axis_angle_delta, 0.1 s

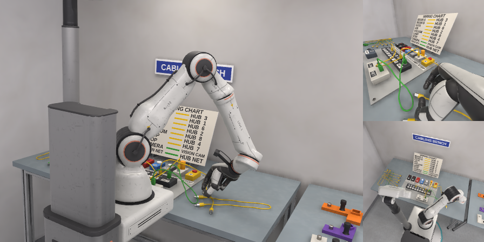R 432 -106 33, -27 44 -85, 85 52 0, 13, tips 24 42 155, 24 92 157, 9 62 106, -14 57 94, -31 56 85. Base. Camera -860 -716 671, 85 48 -22, 51 -86 6

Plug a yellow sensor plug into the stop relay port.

position: 0.2 -0.1 -0.3; gripper: 1.6; thumb: 0.0 -0.4 -0.1; index: 0.1 -0.5 -0.2; middle: 0.0 0.0 -0.3; ring: 0.0 0.0 -0.3; little: 0.1 0.0 -0.3
base: 0.0 0.0 0.0
